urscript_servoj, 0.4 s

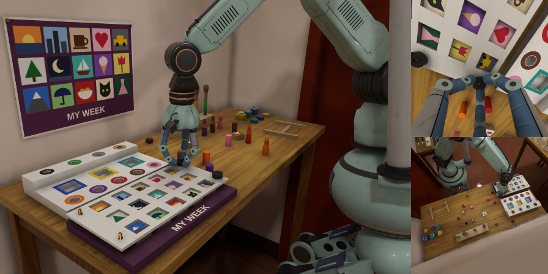R joints -45 32 96 -10 45 59, 349 375 54, 0 0 -100, 99 -12 0, 19, tips 0 -17 146, 15 8 146, -15 11 146. Torso joints 192. Base. Camera -97 951 370, 51 -79 -33, -83 -55 4
servoj([-0.7903, 0.5557, 1.6685, -0.1810, 0.7929, 1.0309])
rq_move(222)
set_thumb([0.000, -0.017, 0.146])
set_index([0.015, 0.008, 0.146])
set_middle([-0.015, 0.011, 0.146])
set_torso([0.192])
set_base([0.000, 0.000, 0.0000])

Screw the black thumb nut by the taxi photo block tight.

servoj([-0.7905, 0.5554, 1.6690, -0.1827, 0.7917, 1.0392])
rq_move(203)
set_thumb([0.000, -0.024, 0.147])
set_index([0.020, 0.011, 0.146])
set_middle([-0.020, 0.014, 0.147])
set_base([0.000, 0.000, -0.0001])
